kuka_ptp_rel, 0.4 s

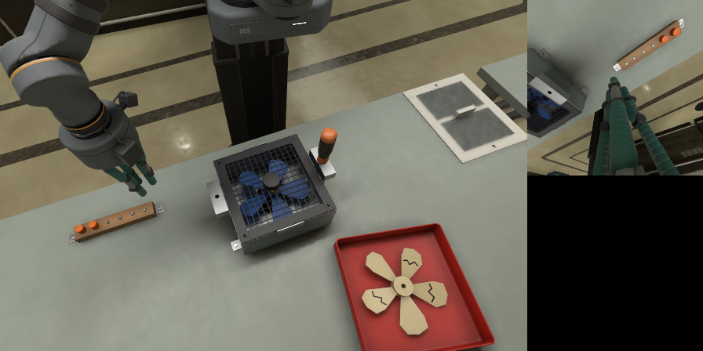R joints -24 78 50 78 -17 62 -89, 467 -290 145, -1 1 -100, 33 -94 -2, 20. Torso joints 870. Base. Camera 807 -63 687, -50 4 -86, 15 99 -4

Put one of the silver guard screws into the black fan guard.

PTP_REL {A1 3.09, A2 -0.40, A3 12.52, A4 -8.17, A5 1.89, A6 -5.63, A7 5.62}
SET_torso({t1 7.6})
